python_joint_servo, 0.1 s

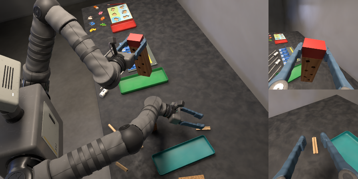R joints 93 -8 -127 66 -160 83 92, 744 31 71, 83 -24 -50, -28 -96 0, 45. L joints 153 7 -134 116 -147 132 -97, 522 224 476, 58 81 -12, 81 -58 0, 59. Camera 427 -658 1094, 4 70 -71, 97 -20 -15
right.servo_j([1.618, -0.146, -2.212, 1.147, -2.794, 1.441, 1.608])
right.gripper.move(0.045)
left.servo_j([2.677, 0.118, -2.336, 2.020, -2.571, 2.312, -1.700])
left.gripper.move(0.059)

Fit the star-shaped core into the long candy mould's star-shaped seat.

right.servo_j([1.546, -0.165, -2.232, 1.084, -2.828, 1.414, 1.637])
left.servo_j([2.678, 0.116, -2.336, 2.021, -2.572, 2.312, -1.700])
left.gripper.move(0.049)
